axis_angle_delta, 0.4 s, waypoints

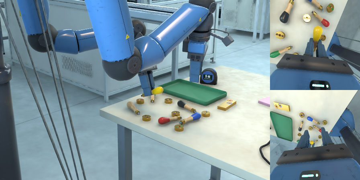R 485 -140 982, 9 14 -99, -78 -60 -16, 42. L 438 37 881, -1 -39 -92, -93 -34 15, 15. Camera -339 -977 1352, 54 77 -34, 82 -58 -1

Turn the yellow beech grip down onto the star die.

right position: -6.7 5.5 -0.5; rotation: 0.10 -0.28 0.95 39.4
left position: -3.1 -2.4 0.6; rotation: -0.80 -0.52 -0.29 31.6; gripper: 0.0
